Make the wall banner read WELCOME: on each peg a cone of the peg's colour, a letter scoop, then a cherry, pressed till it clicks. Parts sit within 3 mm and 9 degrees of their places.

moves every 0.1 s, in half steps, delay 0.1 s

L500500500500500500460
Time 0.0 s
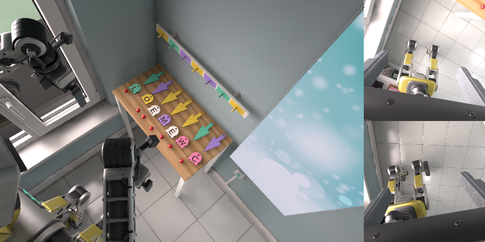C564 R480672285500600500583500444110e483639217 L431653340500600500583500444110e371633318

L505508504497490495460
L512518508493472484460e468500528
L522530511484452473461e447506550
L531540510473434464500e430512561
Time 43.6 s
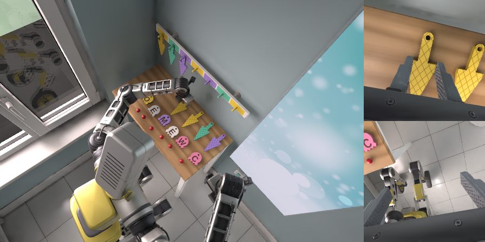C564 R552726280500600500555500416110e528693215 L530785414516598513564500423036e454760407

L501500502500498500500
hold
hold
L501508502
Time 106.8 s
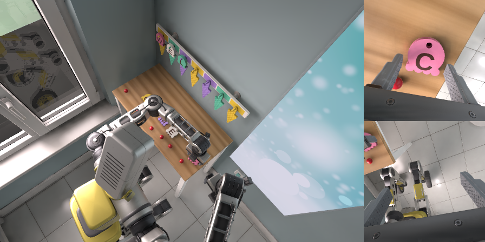C564 R552726280500600500555500416110e528693215 L542791334500600500573500432067e489743382

L499518498
hold
hold
hold
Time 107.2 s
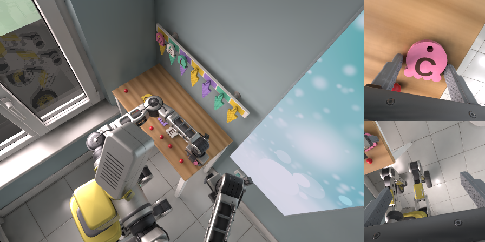C564 R552726280500600500555500416110e528693215 L542794334500600500573500432067e489745383

L500500500500500500460
L500500500500500500460
L500500500500500500460
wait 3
L500500500500500500460
L500500500500500500490
L501486502502500499490
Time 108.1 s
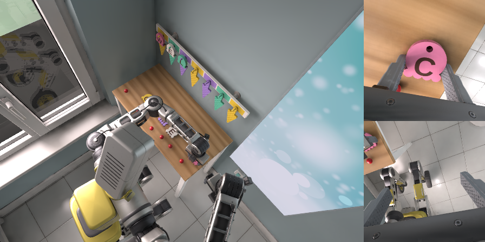C564 R552726280500600500555500416110e528693215 L542794334500600500573500432057e489745383

L499460506503500498490
L496432524510500487500e483452511
L488412550522502476500e461436528
L484408573530504467500e443438541
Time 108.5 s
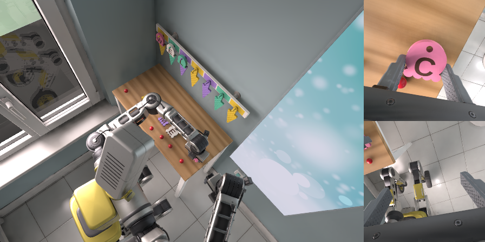C564 R552726280500600500555500416110e528693215 L541784337507600506573499431057e488740384

L481418586533504461500e433446544
L480428592535504460500
L478434593538504461500
L478436593539502459500
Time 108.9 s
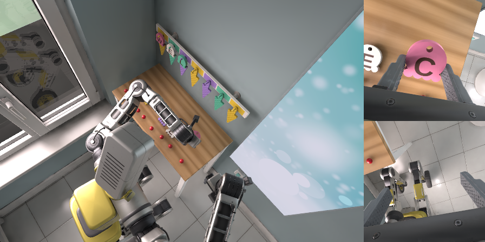C564 R552726280500600500555500416110e528693215 L537767356535589529570496428057e474728393

L480438592539502459500
L480438592539504459500
L480438592539504459500
L480438592539502459500e409512530
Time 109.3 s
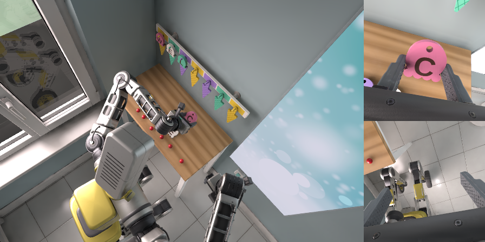C564 R552726280500600500555500416110e528693215 L532753376560563550567496425057e456726402

L481434593539500459500e408518526
L481430593538500461500e406528522
L482428598537502463500
L488426593534500466500
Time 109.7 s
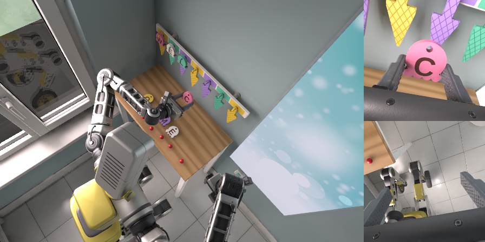C564 R552726280500600500555500416110e528693215 L528739396574526562565498424057e436730408

L497430584528500471500
L507446565520500480500
L513466543510500490500
L514484522
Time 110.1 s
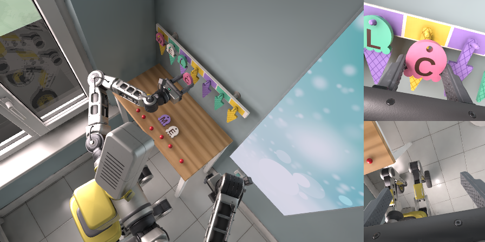C564 R552726280500600500555500416110e528693215 L528726412576501565565500424057e423737409

L509494508
hold
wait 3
L499502498
hold
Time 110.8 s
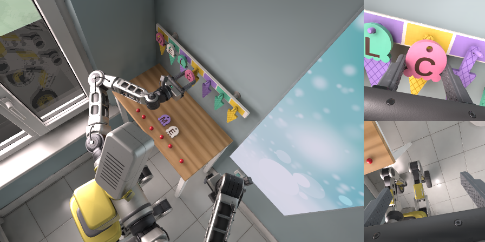C564 R552726280500600500555500416110e528693215 L530725414576501565565500424057e424737409

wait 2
L501500502
L505500504
L508500507
L509498508
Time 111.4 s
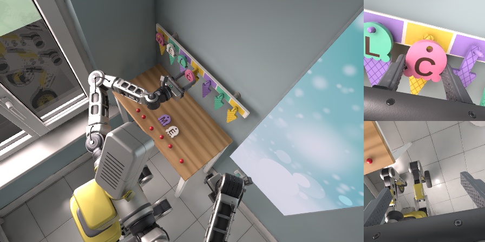C564 R552726280500600500555500416110e528693215 L530725414576501565565500424057e424737409

L509498508
L508500507
L508500507
L511500507
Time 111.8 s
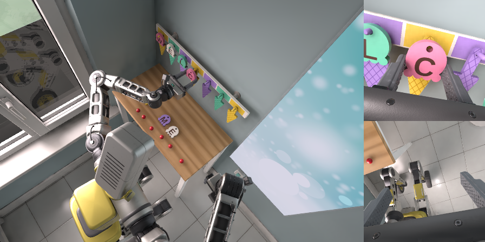C564 R552726280500600500555500416110e528693215 L532725416576501565565500424057e425737410

L511500507e504492499
L508500507
L508502507
L509502508
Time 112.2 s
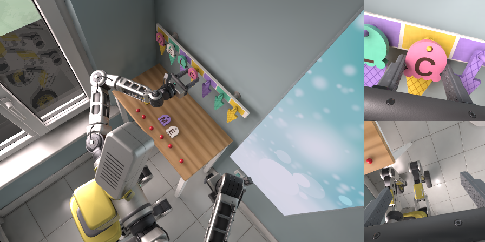C564 R552726280500600500555500416110e528693215 L534725417576501565565500424057e426736409

L508500507
L505500504
hold
hold
